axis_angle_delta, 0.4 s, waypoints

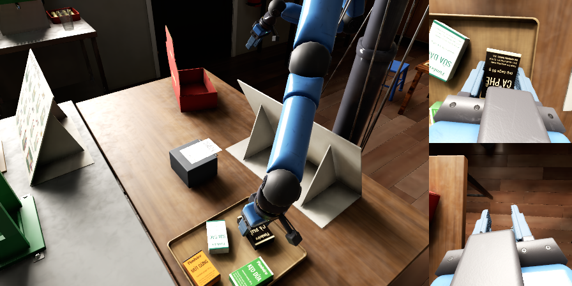R 398 -216 157, 49 -19 -85, -36 -93 0, 40. L 102 702 26, 23 -20 -95, -66 -75 0, 57. Base. Camera 21 1166 676, 30 -72 -63, -92 -39 0

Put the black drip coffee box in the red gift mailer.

right position: 0.0 0.0 0.0
left position: 0.9 0.4 3.3; rotation: -0.47 0.66 0.59 1.3; gripper: 5.2
base: 0.0 0.0 0.0
